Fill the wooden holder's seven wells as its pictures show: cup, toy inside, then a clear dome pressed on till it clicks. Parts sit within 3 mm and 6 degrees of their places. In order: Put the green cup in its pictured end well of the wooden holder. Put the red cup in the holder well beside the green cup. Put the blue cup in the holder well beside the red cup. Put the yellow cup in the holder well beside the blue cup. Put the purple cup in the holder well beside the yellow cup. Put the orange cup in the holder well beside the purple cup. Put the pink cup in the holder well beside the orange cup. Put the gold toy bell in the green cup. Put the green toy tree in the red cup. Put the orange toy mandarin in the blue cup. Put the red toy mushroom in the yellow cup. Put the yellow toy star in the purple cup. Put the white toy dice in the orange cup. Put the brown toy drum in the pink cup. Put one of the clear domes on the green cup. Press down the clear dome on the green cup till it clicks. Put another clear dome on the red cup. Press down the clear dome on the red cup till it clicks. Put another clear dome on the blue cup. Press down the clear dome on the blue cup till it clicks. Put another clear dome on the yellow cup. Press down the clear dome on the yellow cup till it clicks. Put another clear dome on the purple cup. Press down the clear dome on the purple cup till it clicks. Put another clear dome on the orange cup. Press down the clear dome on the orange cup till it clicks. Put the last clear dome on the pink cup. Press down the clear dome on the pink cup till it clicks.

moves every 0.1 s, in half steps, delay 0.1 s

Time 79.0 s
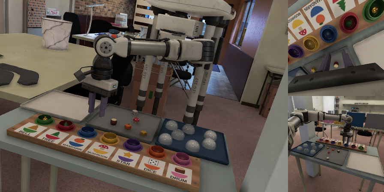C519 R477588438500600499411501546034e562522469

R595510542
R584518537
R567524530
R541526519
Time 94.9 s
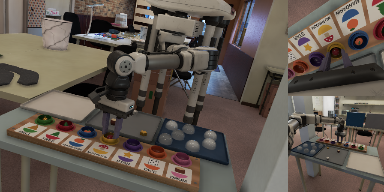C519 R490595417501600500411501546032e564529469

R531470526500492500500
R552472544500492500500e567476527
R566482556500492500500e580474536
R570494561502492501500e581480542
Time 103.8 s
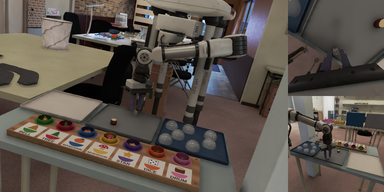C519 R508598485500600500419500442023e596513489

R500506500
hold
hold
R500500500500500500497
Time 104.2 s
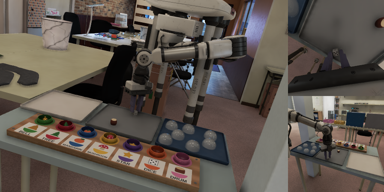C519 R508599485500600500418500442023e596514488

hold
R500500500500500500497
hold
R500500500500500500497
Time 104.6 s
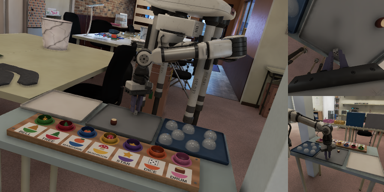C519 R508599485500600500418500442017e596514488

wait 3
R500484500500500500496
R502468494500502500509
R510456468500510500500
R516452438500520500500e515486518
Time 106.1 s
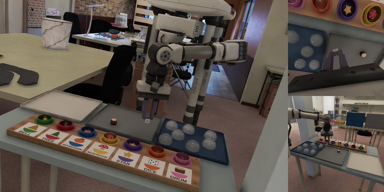C519 R519587441500600501401500485018e597518488

R528502393498532499500e469520471
R526504396498532499500e465518470
R524506407497532500500
R519510423497532500500
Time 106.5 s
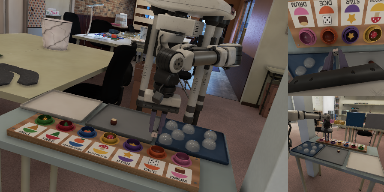C519 R525588418500600501400500509018e591522482

R512512448498524499500
R506512470498514499500
R502508487
R501504496500502500500
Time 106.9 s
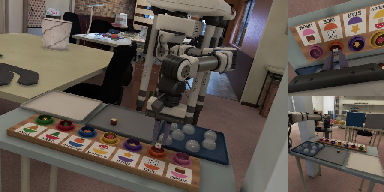C519 R527590408500600500403500524018e585526478

hold
hold
hold
R500508500
R500516500
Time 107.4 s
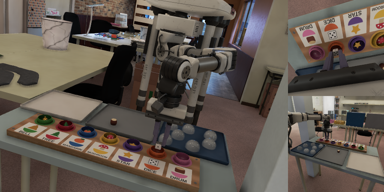C519 R527590408500600501403500524018e585527478

R500522500
R500520500
R499514502
R499508502
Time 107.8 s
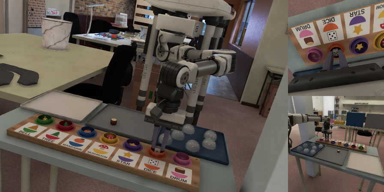C519 R527595408500600501403500524018e585529478

hold
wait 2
R501500498500500500510
R501500498500500500509
R500500500
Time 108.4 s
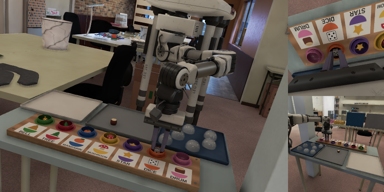C519 R527595408500600501403500524018e585530478

hold
hold
hold
hold
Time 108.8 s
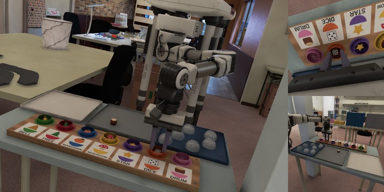C519 R527595408500600501403500524027e585530478

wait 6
R500500500500500500473
hold
hold
hold
hold
hold
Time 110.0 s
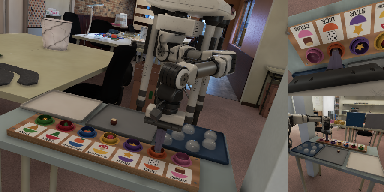C519 R527595408500600501403500524000e585530478

R502502501
R503506500
R503508500
R503508500e500498500
R500504500e498496499
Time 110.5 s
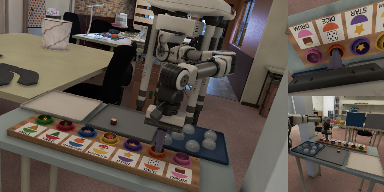C519 R528596408500600501403500524000e585530478

R497502500500496500500e497498498
R496502499500494500500
hold
R497500500
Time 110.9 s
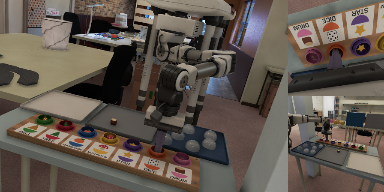C519 R528597408500600501402500522000e585530478

R499498502
hold
hold
hold
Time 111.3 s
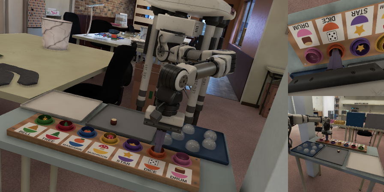C519 R527597408501600501402500522000e585529478

R499486502
R493474507500500500530
R475470529500504500500
R456472552500508500500e505478506
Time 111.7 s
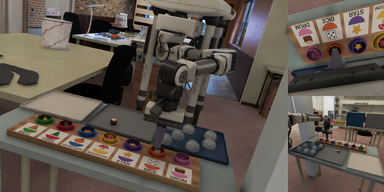C519 R526593409500600500402500522000e585528478

R444478566500510500500e504478505
R438488571500510500500e500484503
R437496573500510500500e496490499
R437498573500512500500e494492498
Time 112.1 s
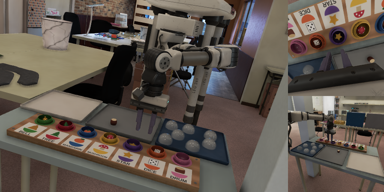C519 R512589426501600500405501530030e586523479

R435500572502512501500e489494495
R435502572502512501500e480490491
R437506573502512501500
R438510571500510500500
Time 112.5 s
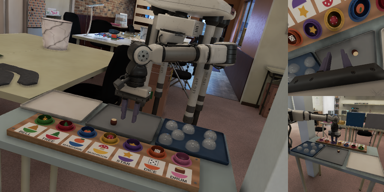C519 R500589440500600500407500538030e584522478

R447516563500510500500
R456520550502512501500
R474520531502508501500e484506491
R487518515500504500500
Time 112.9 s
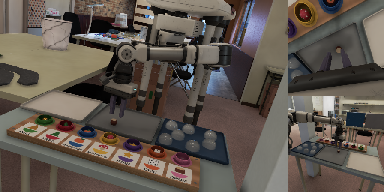C519 R490593452500600500411500545030e578523475

R497510505500502500500
R499504502
hold
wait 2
R500508500500500500497
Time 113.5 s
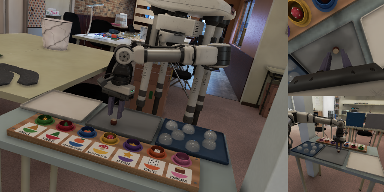C519 R489595454500600500411500546030e577524474

R500516500500500500496
R500518500
R500516500
R500512500
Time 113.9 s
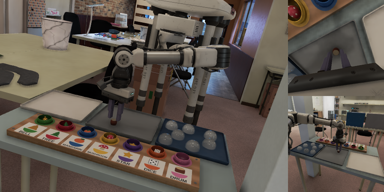C519 R489598454500600500411500546026e577525474

R500508500
hold
hold
R500500500500500500497
hold
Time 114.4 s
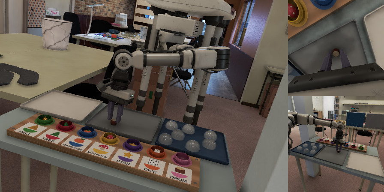C519 R489599454500600500411500546026e577526474

hold
R500500500500500500497
hold
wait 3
R500484500
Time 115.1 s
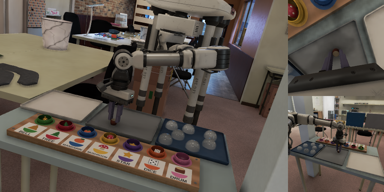C519 R489599454500600500411500546021e577526474

R503468495
R524456480500502500500e518476513
R547452460500504500500e528472519
R568460445500504500500e537482524
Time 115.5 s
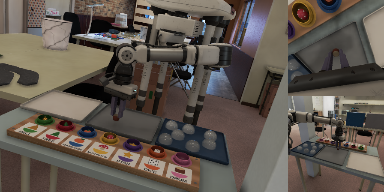C519 R492592451500600500412500547021e579524475

R577476435500504500500e542498524
R581490432500506500500e538504522
R581496430500506500500e533508518
R581500430500504500500e526506516
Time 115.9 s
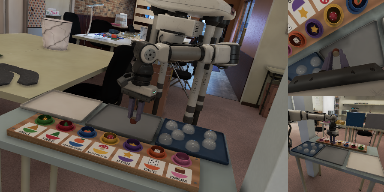C519 R509587436500600500414500550021e587522480

R582502431498504499500
R582500431498504499500
R580500431500504500500
R581502430500506500500e503508500
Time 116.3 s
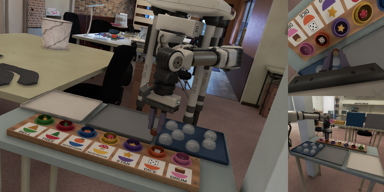C519 R526587421500600500415500553021e592524483

R581504432500506497500e500504500
R571506440498504499500e495506494
R556510451498504499500
R537512468498504499500
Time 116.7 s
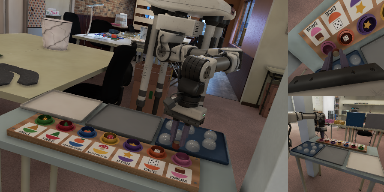C519 R542588407500600501417499556021e592526483

R523512482
hold
R501502498
hold
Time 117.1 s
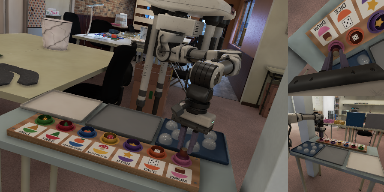C519 R546590403500600500418500557021e592528482

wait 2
R500510500
R498518499
R498522499
R500518500
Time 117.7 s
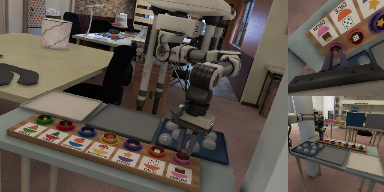C519 R546592403500600500418500557021e592530482

R500512500
R500508500
hold
hold
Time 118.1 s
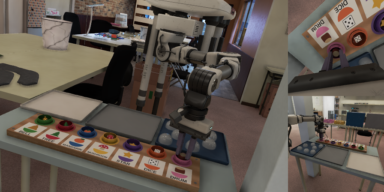C519 R546595403501600500418500557021e592531482

hold
R500500500500500500509
hold
hold
hold
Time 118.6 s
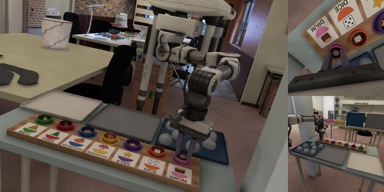C519 R546595403501600500418500557030e592531482

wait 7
R500500500500500500470
hold
hold
hold
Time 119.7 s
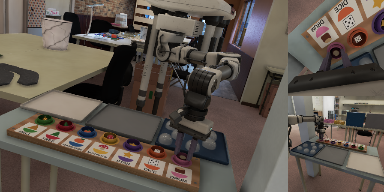C519 R546595403500600500418500557030e592531482

hold
hold
R500502500
R502506501
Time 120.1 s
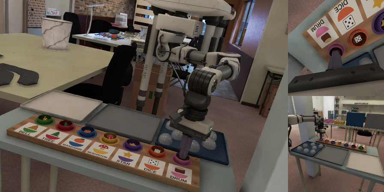C519 R546595403500600500418500557000e592531482

R502508501
R502506501
hold
R498502499
